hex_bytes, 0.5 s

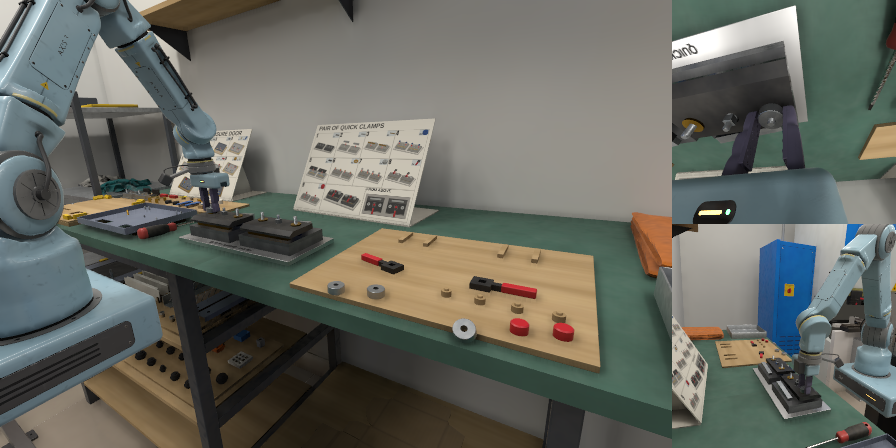R -347 189 893, 0 100 1, -83 0 55, 27. Base. Camera 267, -2 28 96, 100 6 0

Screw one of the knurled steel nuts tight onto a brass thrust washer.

7FF8058008008008006BF800800800
